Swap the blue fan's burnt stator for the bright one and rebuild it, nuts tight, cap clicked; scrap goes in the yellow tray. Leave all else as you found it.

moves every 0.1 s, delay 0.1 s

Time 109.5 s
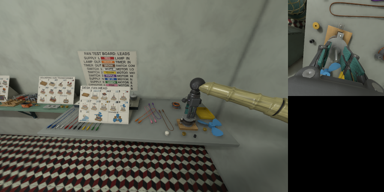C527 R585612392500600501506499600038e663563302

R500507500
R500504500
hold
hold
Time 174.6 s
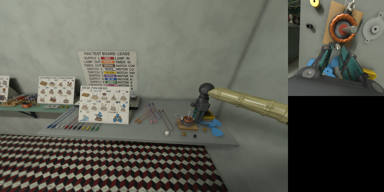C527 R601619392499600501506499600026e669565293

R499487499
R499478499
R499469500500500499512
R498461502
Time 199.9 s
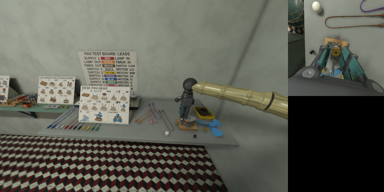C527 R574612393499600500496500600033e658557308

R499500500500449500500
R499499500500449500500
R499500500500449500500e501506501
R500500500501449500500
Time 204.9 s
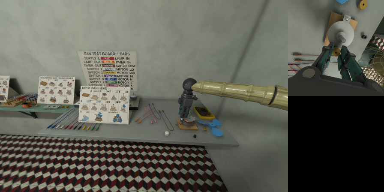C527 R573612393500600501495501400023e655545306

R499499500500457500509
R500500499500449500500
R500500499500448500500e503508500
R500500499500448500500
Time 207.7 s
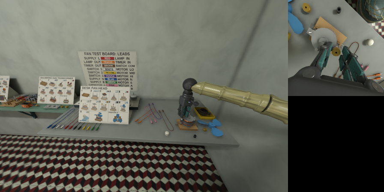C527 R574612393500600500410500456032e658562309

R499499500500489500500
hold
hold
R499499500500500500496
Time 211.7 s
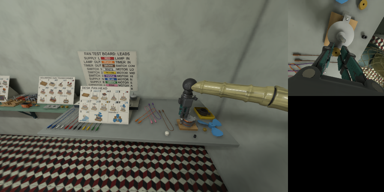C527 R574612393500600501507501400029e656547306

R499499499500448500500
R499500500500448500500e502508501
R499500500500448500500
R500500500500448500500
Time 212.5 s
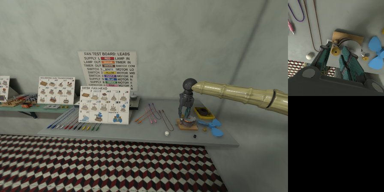C527 R574613393500600500600500494033e657552307

R500499500500448500500e502507500
R500499500500448500500
R500500500500449500500
R499500500501449500500e501507501
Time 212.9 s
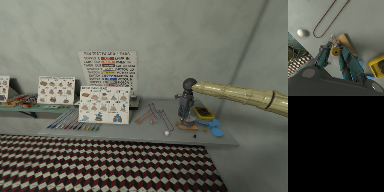C527 R574612393500600500569500573033e657554308

R499500500501448500500
R500500500500448500500
R500500500500448500500
R500500500500448500500e500506502
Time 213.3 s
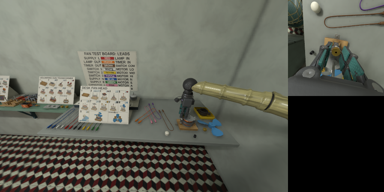C527 R574612393500600501508499600033e658556308

R500500500500449500500
R499500500500449500500
R499500500500448500500e500506502
R499499500500448499500
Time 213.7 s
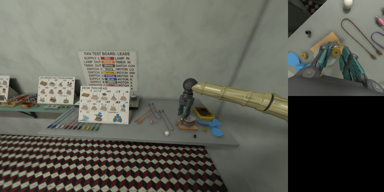C527 R574612393499600501436499577033e658558308

R500500500500448500500
R499500499500448500500
R499500499500449500500e501507501
R499499500500449500500
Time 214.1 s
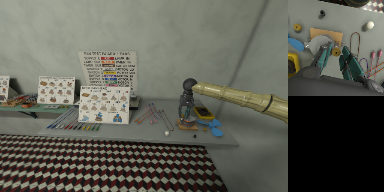C527 R574612393500600500401499510033e658560308

R500500500500448500500
R499499500501456500487
R499499500500474500500
R499499500500489500500
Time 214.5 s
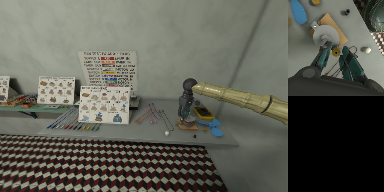C527 R574612393499600500417500444023e658562309

hold
hold
R500500500500500500496
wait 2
R500500500500522500500e500501500
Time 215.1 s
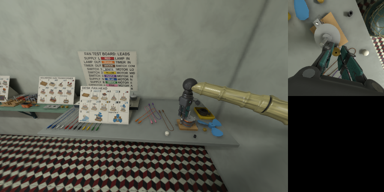C527 R574612393499600500419500441022e658562309

R500500500500544500500
R500500500500552500500
R500500500500552500500e499497500
R500500500500552500500
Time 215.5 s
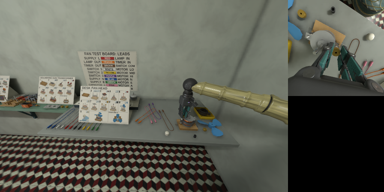C527 R574612393499600501400499498022e658561309

R500500500500552500500
R500500500499553500500
R500500500499553500500e500498500
R500500500500552500500
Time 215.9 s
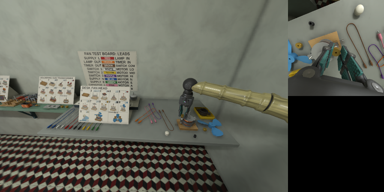C527 R574612393499600500435499576022e658559308

R500500499500552499500
R500500499500552499500
R500500499500552500500e500495498
R500500499500552500500
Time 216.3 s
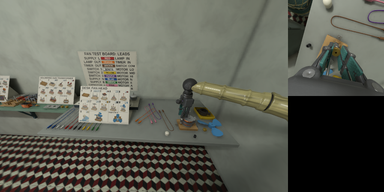C527 R574613393500600501497499600022e658557308

R500500499499553500500e500497499
R500500499499553500500
R500500499500552500500
R500500499500552500500
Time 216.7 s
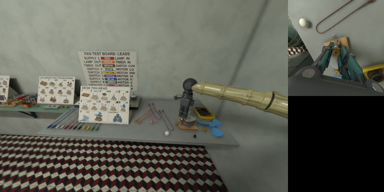C527 R574612393500600501575500566022e658554307

R500500499500552500500e499497500
R500500500500552500500
R500500500499553500500
R500500500499553500500
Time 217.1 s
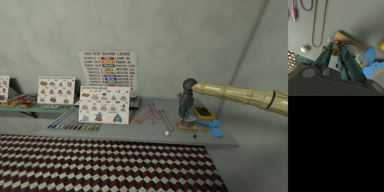C527 R574613393499600501600501504022e657553307

R500500500500552500500e499495499
R500500500500552500500
R500500500500552500500
R500500500500552499500e498494500
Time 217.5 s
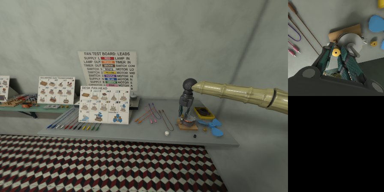C527 R574613393499600501574501433022e657550307

R500500500500552499500
R500500500500553500500
R500500500500553500500
R500500500500552500500e498493499
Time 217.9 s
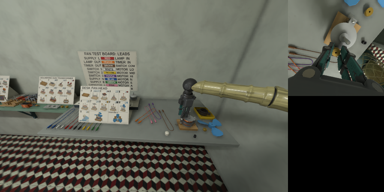C527 R573613393499600501495501400022e656546306

R500500500500547500500
R500500500500529500500
hold
hold
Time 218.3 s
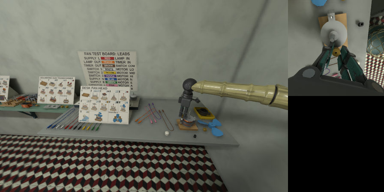C527 R573613393500600501452501412022e655544306

R500500500500496500510
R500500500500478500500
R500500500500459500500e501507502
R499499500500450500500
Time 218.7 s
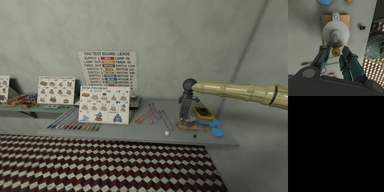C527 R574613393499600501482501402033e656545306

R499499500500449500500e502509502
R499500499500449499500
R499500499500448500500
R499499500500448500500e502508501
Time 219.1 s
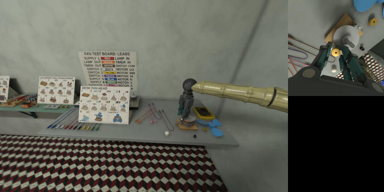C527 R573613393500600501547501412032e656548307

R500499500500448500500
R500500500500448500500
R499499500500448500500
R499500499500448500500e502508501
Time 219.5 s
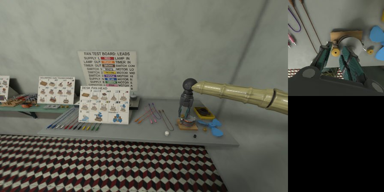C527 R574612393500600500595501470032e657551307

R500500500500449500500
R500500500500449500500
R500500500500448500500
R499500499500448500500e502507500
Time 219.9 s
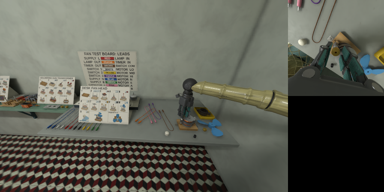C527 R574613393500600500585500553032e657554307

R500500500500448500500
R500500500500448500500
R499499500500449500500e501507501
R499499500500449500500
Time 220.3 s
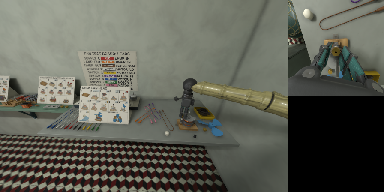C527 R574613393500600500532500595032e657555308

R500501500500448500500
R500500500500448500500
R499499500500448500500
R499499500500448500500e501506501
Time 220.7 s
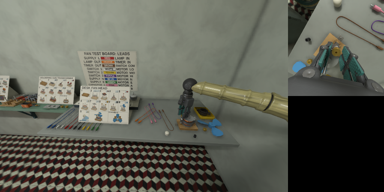C527 R574612393500600500449500586032e658558308

R499500500500448500500
R500501500500449500500
R499500500500449500500
R499500500500448500500e501507501
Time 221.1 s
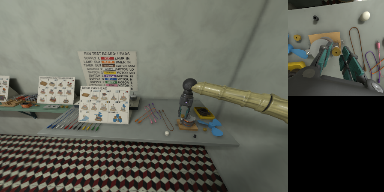C527 R574613393500600500403500526032e658560309

R499500500500448500500
R500500500500448500500
R499499499500453500483
R499499499500469500500
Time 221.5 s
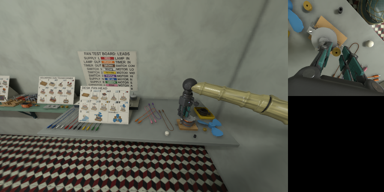C527 R574613393500600500408500460032e658562309

R499500500500485500500
hold
hold
R500500500500500500492
